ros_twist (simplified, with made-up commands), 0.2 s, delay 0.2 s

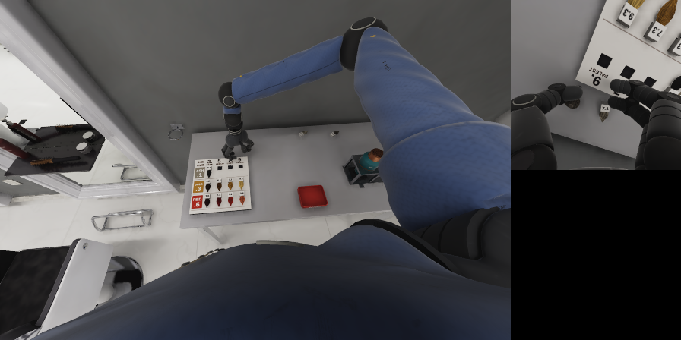R 691 -10 895, 1 -1 -100, -30 95 -2, 41, tips 0 -32 159, 15 31 161, -15 31 160. Base. Head -9 59. Camera 126 -15 1661, 51 -8 -86, -15 -99 0

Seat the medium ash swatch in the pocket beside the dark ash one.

twist: {linear: {x: 0.051, y: -0.278, z: -0.001}, angular: {x: 0.03, y: 0.00, z: 0.82}}
gripper: {position: 0.041}
thumb: {thumb_x: 0.000, thumb_y: 0.000, thumb_z: 0.000}
index: {index_x: 0.000, index_y: 0.000, index_z: 0.000}
middle: {middle_x: 0.000, middle_y: 0.000, middle_z: 0.000}
cmd_vel: {linear: {x: 0.000, y: 0.000}, angular: {z: 0.00}}
head: {pan: 0.00, tilt: 0.00}
